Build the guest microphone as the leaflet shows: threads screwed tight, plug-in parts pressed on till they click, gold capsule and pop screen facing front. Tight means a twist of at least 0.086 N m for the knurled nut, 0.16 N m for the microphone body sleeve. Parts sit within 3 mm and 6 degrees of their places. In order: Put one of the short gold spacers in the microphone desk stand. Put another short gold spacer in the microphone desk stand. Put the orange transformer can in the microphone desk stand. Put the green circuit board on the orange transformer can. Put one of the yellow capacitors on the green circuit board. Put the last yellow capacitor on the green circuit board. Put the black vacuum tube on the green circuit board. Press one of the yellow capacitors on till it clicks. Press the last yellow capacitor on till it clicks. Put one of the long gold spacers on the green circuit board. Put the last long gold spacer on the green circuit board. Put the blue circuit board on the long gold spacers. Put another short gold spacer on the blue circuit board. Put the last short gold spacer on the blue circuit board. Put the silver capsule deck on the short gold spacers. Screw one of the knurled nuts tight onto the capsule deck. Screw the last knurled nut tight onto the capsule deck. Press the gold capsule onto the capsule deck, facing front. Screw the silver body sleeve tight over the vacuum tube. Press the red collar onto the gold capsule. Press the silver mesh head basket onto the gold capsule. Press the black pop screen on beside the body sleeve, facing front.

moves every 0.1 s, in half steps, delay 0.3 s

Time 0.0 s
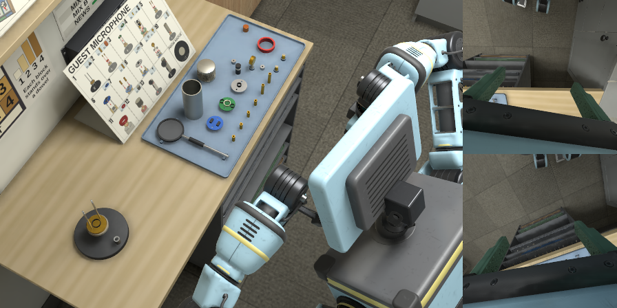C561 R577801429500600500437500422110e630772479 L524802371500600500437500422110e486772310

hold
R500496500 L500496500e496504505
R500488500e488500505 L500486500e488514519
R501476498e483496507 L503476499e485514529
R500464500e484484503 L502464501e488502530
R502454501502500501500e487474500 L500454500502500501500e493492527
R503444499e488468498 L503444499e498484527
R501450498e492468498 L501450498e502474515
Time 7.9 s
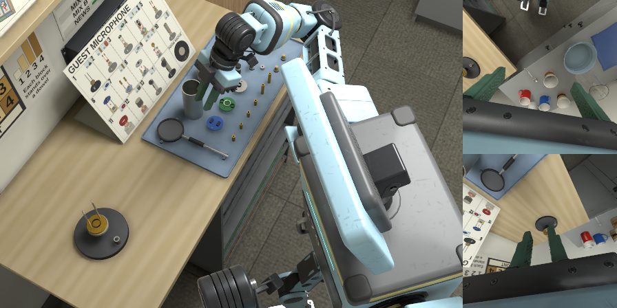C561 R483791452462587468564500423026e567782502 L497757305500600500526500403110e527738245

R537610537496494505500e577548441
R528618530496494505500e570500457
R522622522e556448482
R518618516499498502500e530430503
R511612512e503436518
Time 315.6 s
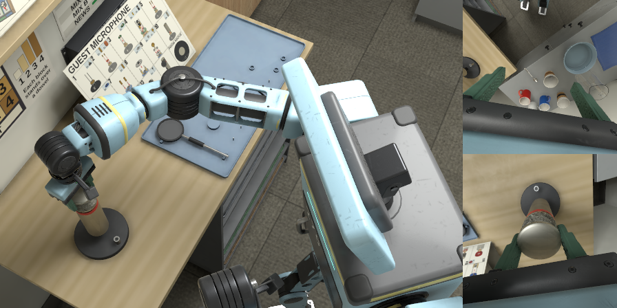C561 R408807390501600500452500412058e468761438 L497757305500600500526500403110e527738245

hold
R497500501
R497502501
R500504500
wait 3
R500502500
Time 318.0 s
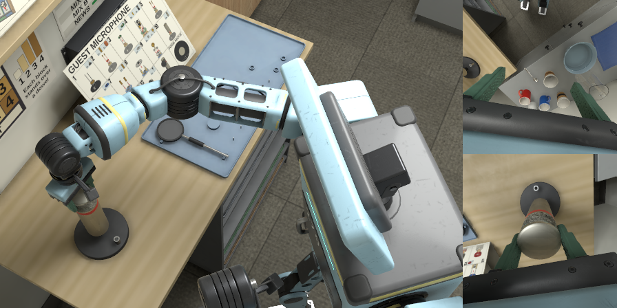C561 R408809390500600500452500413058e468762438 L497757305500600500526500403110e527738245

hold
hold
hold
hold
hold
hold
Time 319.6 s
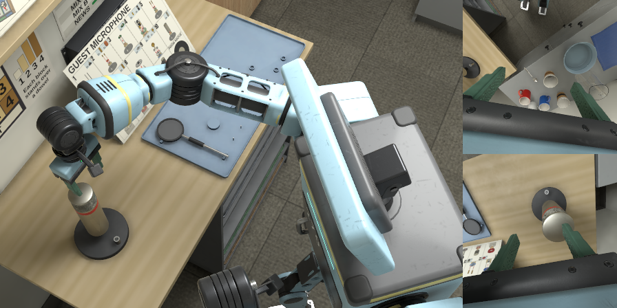C561 R418795401509599495452500412072e473757451 L497757305500600500526500403110e527738245

R590526593487498475500e565526594
R592528594487498475500e569524587
R592536594487498475500e573524580
R588538593487498475500e576520570
R587550590489498476500
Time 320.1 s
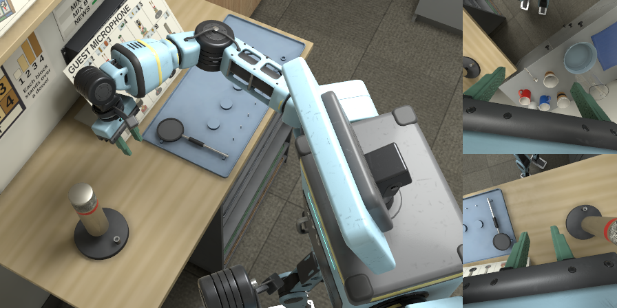C561 R442801427531594484453500412036e489764479 L496757305501600500526500403110e527738245

R580560584488498477500
R575574576490498480500
R566586569491500482500
R555598557492500485500
R542606547495498488500
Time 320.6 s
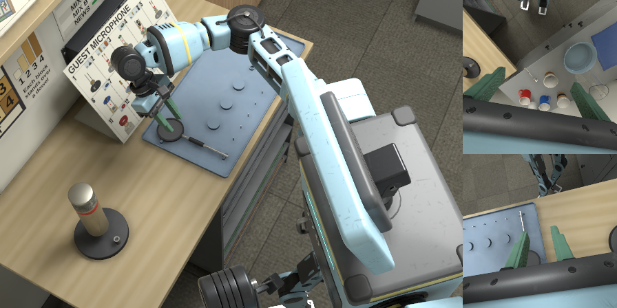C561 R464816451549583475455500411036e509769495 L497757305500600500526500403110e527738245

R528606532499498491500
R519600521499500496500
R510578509
R503554505
R499528502
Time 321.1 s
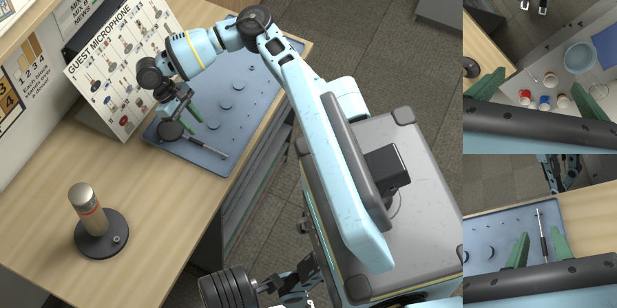C561 R474843462558577471455500411036e513773496 L496757305500600500526500403110e527738245

R500508500500500500500
hold
hold
R500500500
hold
R501512498500500500495
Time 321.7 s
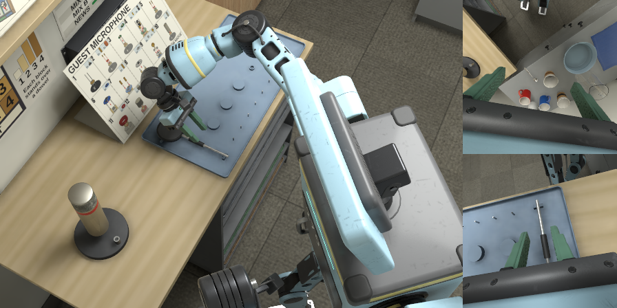C561 R475851463558577471455500411036e511775496 L497757305500600500526500403110e527738245

R503532497
R503546497
R500552500
R500546500e485510489
R502534501
R498518499
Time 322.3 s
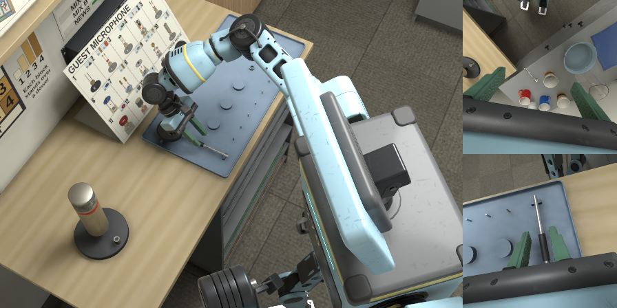C561 R475859462558576471455500411031e509779494 L497757305500600500526500403110e526738245

hold
hold
R500500500500500500469
hold
hold
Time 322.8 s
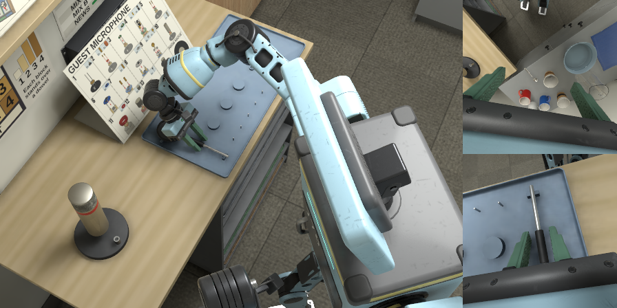C561 R475864462558576471455500411031e507780492 L497757305500600500526500403110e527738245

hold
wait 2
R500484500
R499466497501502503500
R485444481508502515500
R471432459515500526500
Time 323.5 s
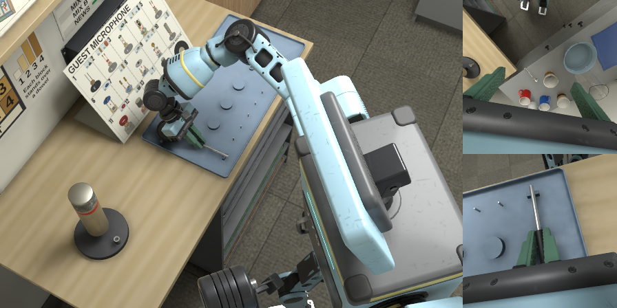C561 R475864462558576471455500411012e507779493 L497757305500600500526500403110e527738245

R457436443520500538500
R450452434524500545500
R443462428525502548500
R443468428525502548500
R443472428526502550500
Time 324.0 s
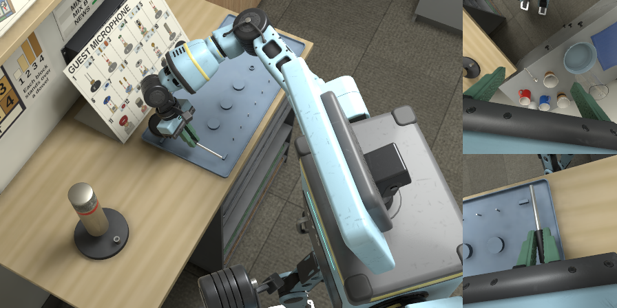C561 R468849452538590481454500411012e513773496 L497757305500600500526500403110e527738245

R443474429526502550500
R441474427526500550500e442502463
R441476427529500549500
R442476425529502549500
R441478423529502549500
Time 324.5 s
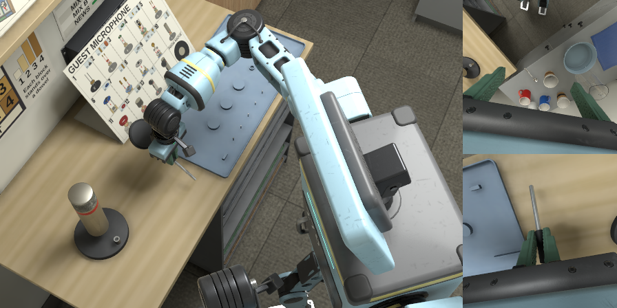C561 R453841433493600503453500412012e502773490 L497757305500600500526500403110e527738245

R438476418529502549500
R435476414527502548500
R433476406525500546500e427514380
R433480401523500539500e435510373
R440488405514500523500e454508387
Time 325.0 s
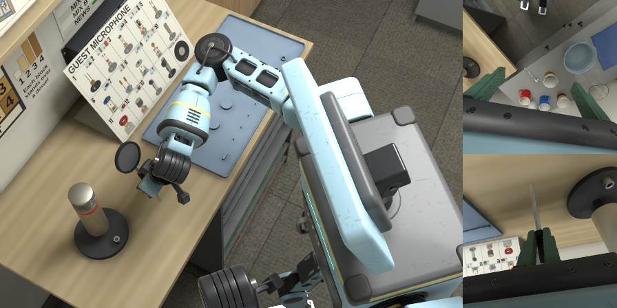C561 R438834411451583528452500413012e481778468 L497757305500600500526500403110e526738245

R451500417505500510500e471508407
R464510440
R479520466
R490518486
hold
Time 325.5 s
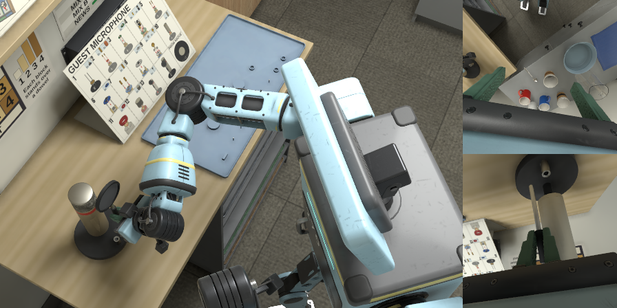C561 R422831386433564538451500413012e470780440 L497757304500600500526500403110e527738245

hold
hold
hold
R502504501498498499500
R504506501
